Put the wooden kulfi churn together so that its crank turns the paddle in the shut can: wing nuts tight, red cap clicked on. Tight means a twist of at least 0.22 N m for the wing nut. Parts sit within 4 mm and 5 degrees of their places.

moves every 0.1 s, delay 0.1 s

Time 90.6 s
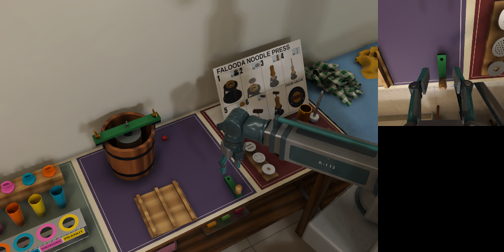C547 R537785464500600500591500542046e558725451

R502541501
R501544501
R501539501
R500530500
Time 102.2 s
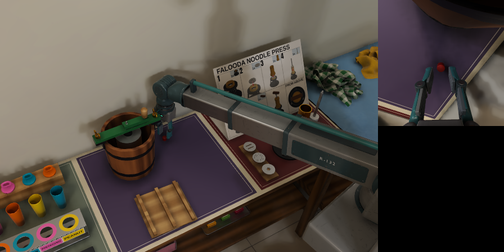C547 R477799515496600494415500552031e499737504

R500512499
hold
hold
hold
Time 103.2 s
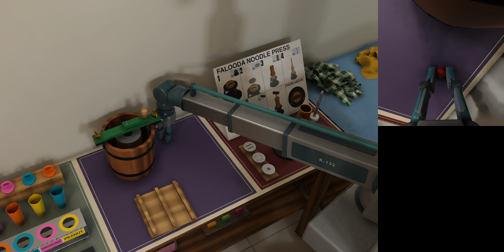C547 R477803515496600494415500552017e499742504

hold
hold
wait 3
R500486500
R500470500
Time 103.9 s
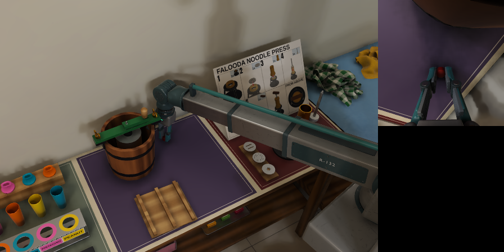C547 R477803515496600494415500552017e499742504

R500449500
R500436500
R500427500
R499424500
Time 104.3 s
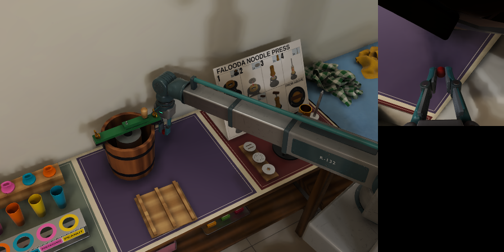C547 R477790515496600494415500552017e499731504

R499423499
R497424497
R495424494
R492425491
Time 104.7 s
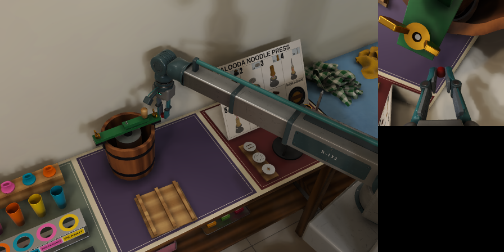C547 R476766515496600494415500552017e499710504

R487430487
R483437483
R477448478
R472459472
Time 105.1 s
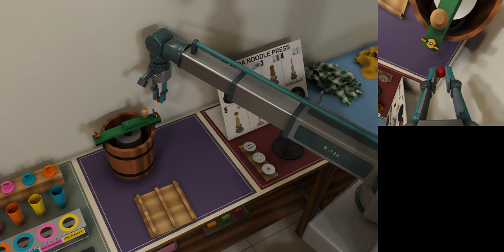C547 R473744511496600494415500552017e496690501

R464471464
R458484457
R454498453
R454511452
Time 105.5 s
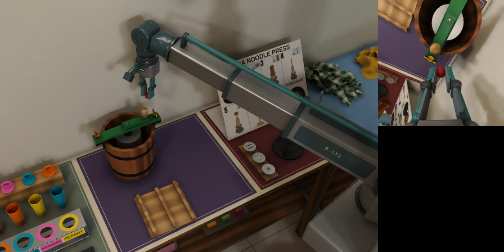C547 R463733502496600494415500552017e486681492

R460521459
R468525468
R480520480
R490512490
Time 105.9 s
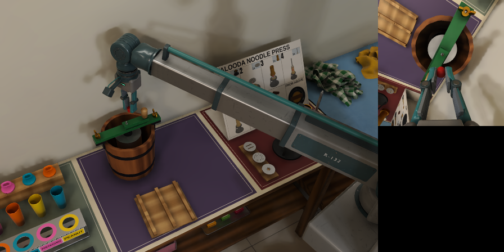C547 R448738487496600494415500552017e472686480

hold
hold
hold
R500500500
hold
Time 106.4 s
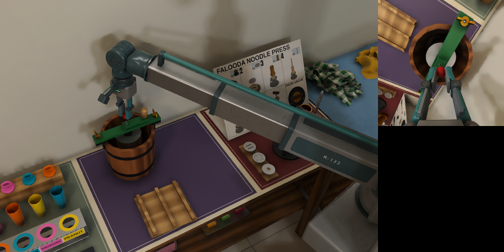C547 R447740486496600494415500552017e471687479

hold
R500501500
R500503500
R500505500
R500507499
R500507499
R500507499
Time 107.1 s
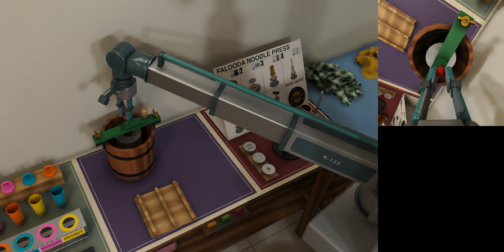C547 R447741486496600494415500552017e471688479

R500507500
R501507500
R501508500
R501508500
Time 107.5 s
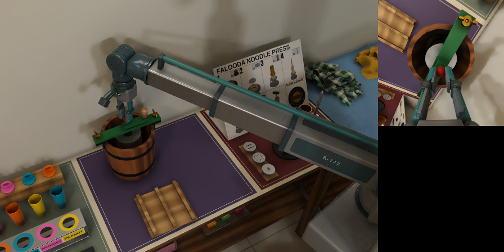C547 R447744485496600494415500552017e471690479

R500507500
R500507500
R500507500
R500507500
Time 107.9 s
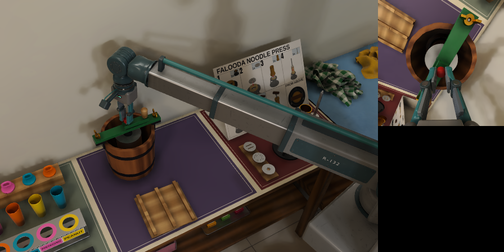C547 R447746485496600494415500552017e472692479

R500506500
hold
R500500500
hold
hold
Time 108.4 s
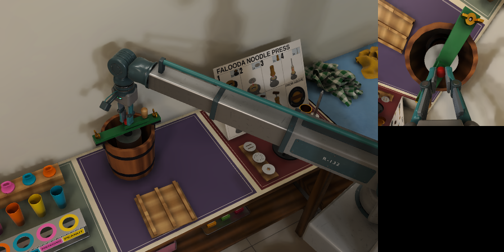C547 R447747485496600494415500552017e472693479

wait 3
R500502500
R500504500
R500506500
R500507500
hold
R500507500
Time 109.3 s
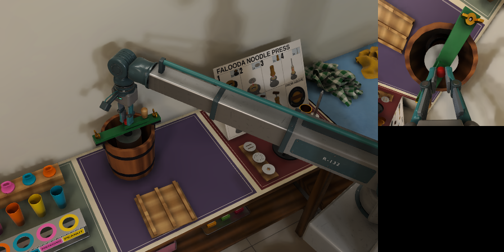C547 R447748485496600494415500552017e472694479

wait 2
R500501500
R500496500
R500495500
hold
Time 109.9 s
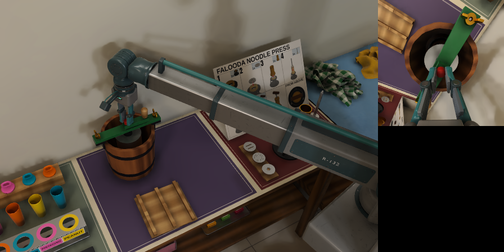C547 R447747485496600494415500552017e472694479

hold
hold
hold
R500501500
R500504500
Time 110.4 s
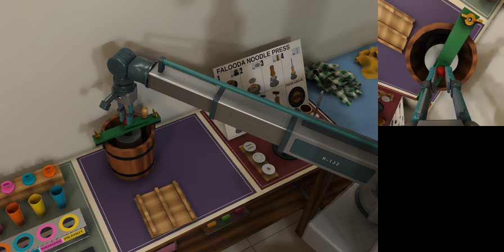C547 R447747485496600494415500552017e472693478

hold
R500503500500500500517
hold
hold
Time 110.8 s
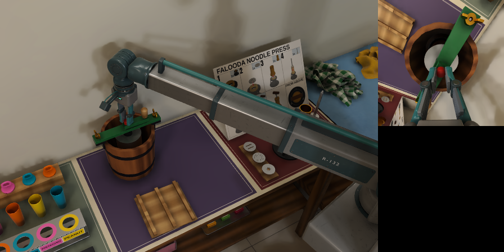C547 R447747485496600494415500552017e472694478

hold
hold
hold
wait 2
R500488500
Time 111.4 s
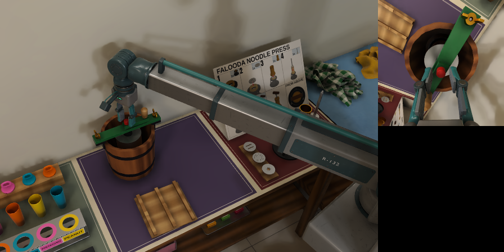C547 R447748485496600494415500552034e472694478

R500476500
R501469500
R503469499500500500527
R507474498
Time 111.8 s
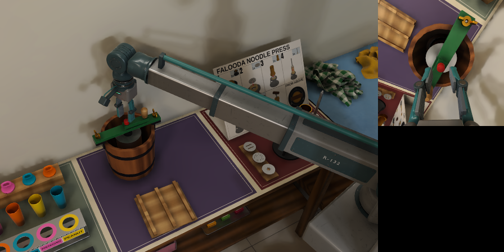C547 R447741485496600494415500552034e472689478

R510477496
R515480494
R518483492
R522484491
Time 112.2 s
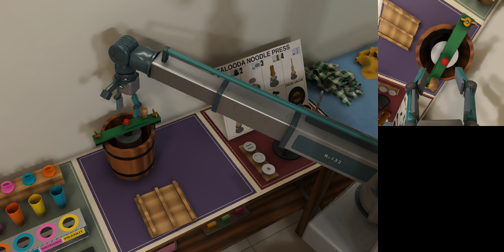C547 R450734484496600494415500552060e474682477

R523484490
R518489492
hold
R504498499
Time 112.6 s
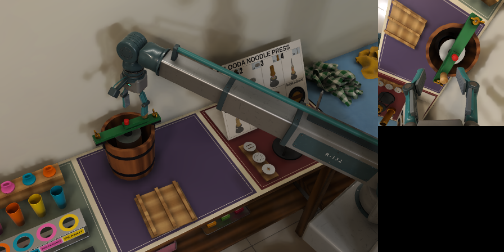C547 R457729481496600494415500552061e481678475

R501499500
hold
hold
hold
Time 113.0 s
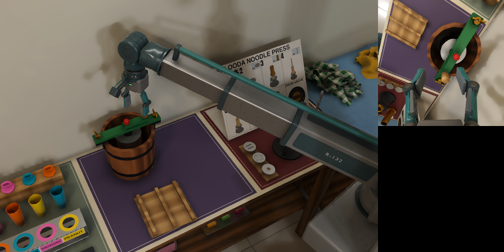C547 R457729481496600494415500552061e482677474

hold
hold
hold
hold
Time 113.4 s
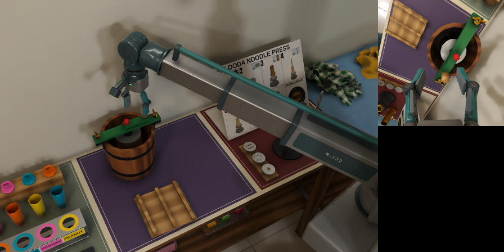C547 R457729481496600494415500552061e482677474

hold
hold
hold
hold
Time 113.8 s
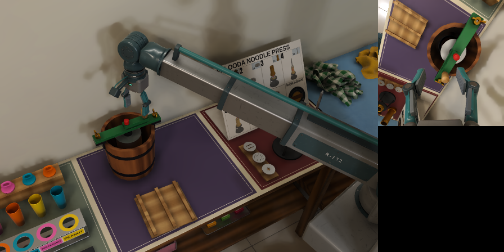C547 R457729481496600494415500552061e482677474

done
